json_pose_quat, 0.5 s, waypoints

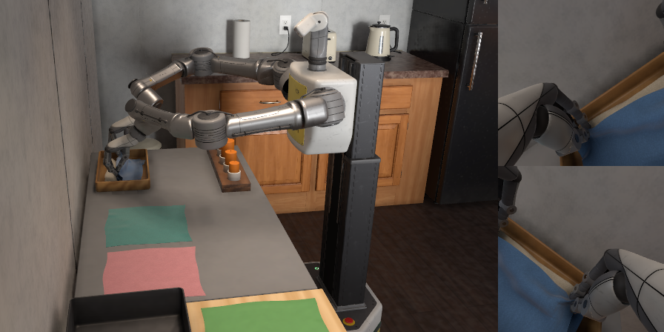R 759 -239 57, 10 0 -99, 99 0 10, 0, tips 17 40 135, 26 53 136, 10 57 137, -11 52 132. L 771 -47 58, 10 0 -99, -99 0 -10, 0, tips 19 -49 132, 26 -61 135, 5 -57 134, -11 -53 131. Base. Camera 728 1896 853, -21 -90 -38, -98 21 3
{"right": {"position": [0.759, -0.239, 0.057], "rotation": [0.037, 0.706, 0.707, 0.035], "gripper": 0.000, "thumb": [0.017, 0.040, 0.135], "index": [0.026, 0.053, 0.136], "middle": [0.010, 0.057, 0.137], "ring": [-0.011, 0.052, 0.132]}, "left": {"position": [0.771, -0.047, 0.058], "rotation": [0.035, -0.707, 0.706, -0.038], "gripper": 0.000, "thumb": [0.019, -0.049, 0.132], "index": [0.026, -0.061, 0.135], "middle": [0.005, -0.057, 0.134], "ring": [-0.011, -0.053, 0.131]}, "base": [0.000, 0.000, 0.000]}

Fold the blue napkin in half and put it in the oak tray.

{"right": {"position": [0.763, -0.239, 0.047], "thumb": [0.023, 0.085, 0.111], "index": [0.018, 0.030, 0.124], "middle": [0.005, 0.041, 0.128]}, "left": {"position": [0.774, -0.047, 0.047], "thumb": [0.022, -0.079, 0.114], "index": [0.021, -0.037, 0.124], "middle": [0.005, -0.047, 0.129]}}
